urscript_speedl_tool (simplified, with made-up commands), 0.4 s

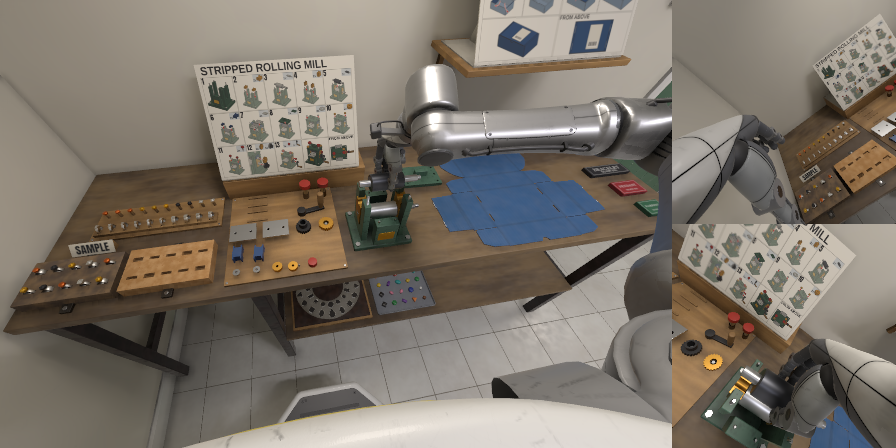R 122 421 469, 4 98 -20, -17 21 96, 34, tips 14 25 134, 27 76 135, 7 76 136, -11 47 60. L -569 157 219, 0 100 0, 16 0 -99, 104, tips 9 10 133, 25 -112 135, 6 -113 135, -11 -113 131. Base. Head -9 51. Camera 603, 0 78 62, 100 0 0

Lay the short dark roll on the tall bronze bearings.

right: speedl(in_tool([-0.003, 0.012, 0.077, 0.01, -0.02, 0.00]), a=5)
right: rq_move(207)
right: set_thumb([0.000, 0.000, 0.000])
right: set_index([0.000, 0.000, 0.000])
right: set_middle([0.000, 0.000, 0.000])
right: set_ring([0.000, 0.000, 0.000])
left: speedl(in_tool([0.000, 0.000, 0.000, 0.00, 0.00, 0.00]), a=5)
left: rq_move(0)
left: set_thumb([0.000, 0.000, 0.000])
left: set_index([0.000, 0.000, 0.000])
left: set_middle([0.000, 0.000, 0.000])
left: set_ring([0.000, 0.000, 0.000])
set_base([0.000, 0.000, 0.000])
set_head([0.00, 0.00])
